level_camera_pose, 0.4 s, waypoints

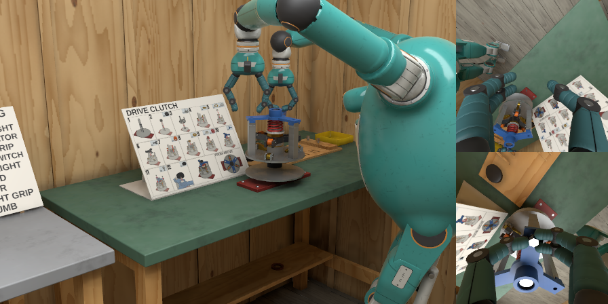R 177 379 1920, 1 100 1, 99 -1 -11, 7, tips 0 -13 128, 12 12 130, -12 11 130. L 50 288 1527, -1 100 1, -100 -1 9, 50, tips 0 34 145, 12 -33 147, -12 -33 146. Base. Camera 604, 0 26 96, 100 1 0
R544595730501600501599499489007t500500500i500500500m500500500 L513572632499600501400499509050t500500500i500500500m500500500 B500500500

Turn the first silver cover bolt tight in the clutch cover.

R544594730501600500583499445000t500504498i500495498m500495498 L513572632500600501400500507050
